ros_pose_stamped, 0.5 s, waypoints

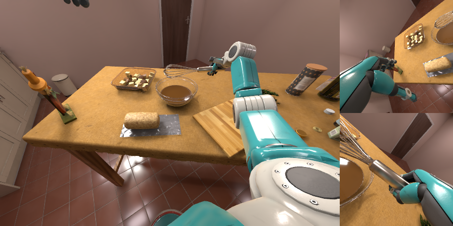R 423 -453 164, 31 15 -94, 81 -57 17, 0, tips 11 30 79, 14 34 82, 4 28 80, -7 30 78, -17 36 71. L 343 -55 405, 0 0 -100, -100 0 0, 63, tips 10 8 81, 14 -69 82, 3 -70 83, -8 -70 80, -19 -69 68. Camera 96 -46 405, 60 -36 -71, -52 -86 0
right_pose: {position: {x: 0.4232, y: -0.4526, z: 0.1637}, orientation: {x: 0.868, y: 0.465, z: 0.174, w: 0.006}}
right_gripper: {position: 0.0000}
right_thumb: {thumb_x: 0.0111, thumb_y: 0.0298, thumb_z: 0.0789}
right_index: {index_x: 0.0141, index_y: 0.0335, index_z: 0.0816}
right_middle: {middle_x: 0.0041, middle_y: 0.0284, middle_z: 0.0799}
right_ring: {ring_x: -0.0074, ring_y: 0.0297, ring_z: 0.0784}
right_little: {little_x: -0.0175, little_y: 0.0363, little_z: 0.0715}
left_pose: {position: {x: 0.3434, y: -0.0554, z: 0.4051}, orientation: {x: -0.707, y: 0.707, z: 0.002, w: 0.000}}
left_gripper: {position: 0.0634}
left_thumb: {thumb_x: 0.0099, thumb_y: 0.0076, thumb_z: 0.0813}
left_index: {index_x: 0.0139, index_y: -0.0694, index_z: 0.0821}
left_middle: {middle_x: 0.0026, middle_y: -0.0697, middle_z: 0.0827}
left_ring: {ring_x: -0.0083, ring_y: -0.0702, ring_z: 0.0802}
left_little: {little_x: -0.0186, little_y: -0.0687, little_z: 0.0676}

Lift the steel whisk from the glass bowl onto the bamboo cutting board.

right_pose: {position: {x: 0.4228, y: -0.4532, z: 0.1652}, orientation: {x: 0.867, y: 0.464, z: 0.179, w: 0.003}}
right_thumb: {thumb_x: 0.0128, thumb_y: 0.0485, thumb_z: 0.0684}
right_index: {index_x: 0.0121, index_y: 0.0168, index_z: 0.0720}
right_middle: {middle_x: 0.0030, middle_y: 0.0252, middle_z: 0.0779}
right_ring: {ring_x: -0.0074, ring_y: 0.0295, ring_z: 0.0783}
right_little: {little_x: -0.0175, little_y: 0.0344, little_z: 0.0705}
left_pose: {position: {x: 0.3441, y: -0.0551, z: 0.4050}, orientation: {x: -0.707, y: 0.707, z: 0.002, w: 0.000}}
